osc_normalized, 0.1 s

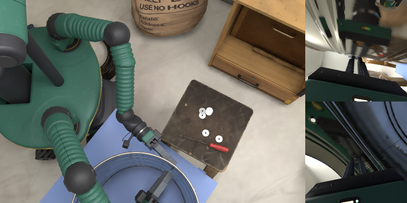R 462 -415 802, 65 76 0, -33 28 -90, 15. L 486 -372 802, 67 -75 -1, 2 3 -100, 13. Base. Camera 403 -496 2012, 2 29 -96, 100 -5 0

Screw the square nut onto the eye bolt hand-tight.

[0.001, 0.002, 0.001, 0.031, 0.025, -0.001, 0.47, 0.000, 0.000, 0.000, 0.000, 0.000, 0.000, 0.99, 0.000, 0.000, 0.000]
